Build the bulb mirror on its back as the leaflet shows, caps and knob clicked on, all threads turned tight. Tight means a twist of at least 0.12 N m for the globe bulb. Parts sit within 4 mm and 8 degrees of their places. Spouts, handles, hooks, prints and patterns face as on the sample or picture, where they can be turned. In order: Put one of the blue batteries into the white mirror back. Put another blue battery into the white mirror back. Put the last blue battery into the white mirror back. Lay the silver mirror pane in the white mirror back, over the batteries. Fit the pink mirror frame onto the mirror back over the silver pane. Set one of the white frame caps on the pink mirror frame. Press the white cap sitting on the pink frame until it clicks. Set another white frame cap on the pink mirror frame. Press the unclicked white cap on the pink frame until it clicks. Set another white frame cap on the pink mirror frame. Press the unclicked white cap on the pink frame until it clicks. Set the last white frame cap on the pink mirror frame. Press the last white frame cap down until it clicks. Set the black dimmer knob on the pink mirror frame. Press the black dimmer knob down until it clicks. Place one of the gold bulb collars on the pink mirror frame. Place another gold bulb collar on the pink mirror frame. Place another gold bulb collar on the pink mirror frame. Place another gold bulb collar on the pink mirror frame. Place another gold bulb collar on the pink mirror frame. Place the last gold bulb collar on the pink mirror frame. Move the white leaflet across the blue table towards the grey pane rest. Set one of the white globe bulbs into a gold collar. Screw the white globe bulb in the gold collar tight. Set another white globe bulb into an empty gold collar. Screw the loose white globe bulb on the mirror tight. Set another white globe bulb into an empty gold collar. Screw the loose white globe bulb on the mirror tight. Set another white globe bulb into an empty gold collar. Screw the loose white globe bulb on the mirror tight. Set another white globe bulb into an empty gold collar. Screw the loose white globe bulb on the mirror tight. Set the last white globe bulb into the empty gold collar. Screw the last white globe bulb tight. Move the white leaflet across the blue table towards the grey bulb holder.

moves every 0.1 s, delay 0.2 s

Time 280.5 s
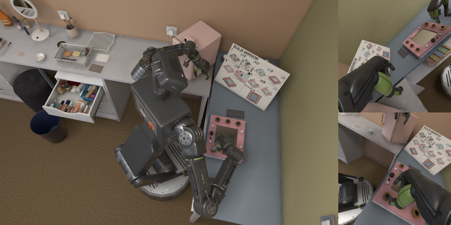C560 R572830382475597507512496599027t515518624i515575626m506543574r490540566l479539559e544786291 L552799485499600500407499537037t515488624i515418625m506456574r491459566l479461560e474792518

L533530479500503499500
L532529480500503499500
L529527482
L524522485500502499500
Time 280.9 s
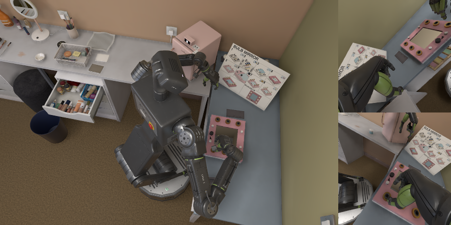C560 R572830382475597507512496599027t515518624i515575626m506543574r490540566l479539559e544786291 L567813476499600500409499541037t515488624i515418625m506456574r491459566l479461560e486799511

L516516489
L510509494
L504504498500500500500
hold
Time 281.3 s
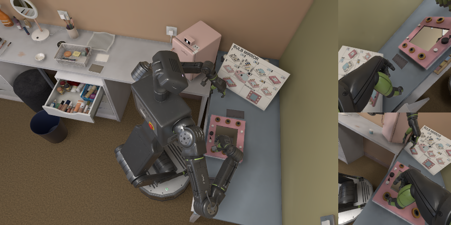C560 R572831382475597507512496599027t515518624i515575626m506543574r490540566l479539559e544786291 L581824469500600500410500544037t515488624i515418625m506456574r491459566l479461560e494803504

hold
hold
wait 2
L498499501
L497498501
